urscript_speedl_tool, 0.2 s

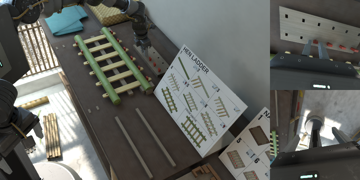R -295 669 388, 0 100 0, -48 0 -88, 110. L 60 1033 1233, 16 98 8, 46 0 -89, 26. Base. Camera 1092, 0 74 67, 100 0 0

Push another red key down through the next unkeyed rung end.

speedl(in_tool([0.000, 0.000, 0.000, 0.00, 0.00, 0.00]), a=5) # right
rq_move(0) # right
speedl(in_tool([-0.005, 0.001, 0.022, 0.00, 0.00, 0.00]), a=5) # left
rq_move(195) # left
set_base([0.000, 0.000, 0.00])
